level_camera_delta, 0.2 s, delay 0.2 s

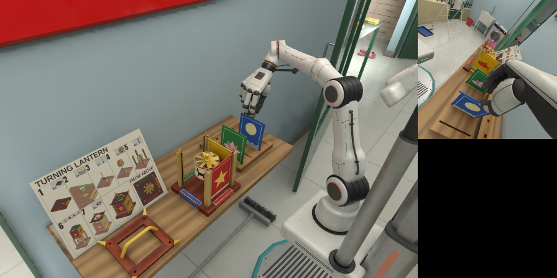R 229 718 1151, -8 99 -7, -67 -11 -74, 28, tips 21 42 177, 34 91 178, 9 91 178, -14 57 94, -30 55 85. Base. Camera 948, 2 61 79, 100 -3 0

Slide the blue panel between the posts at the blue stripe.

R505518508500500499501t500500500m500500500r500500500l500500500 B500500500
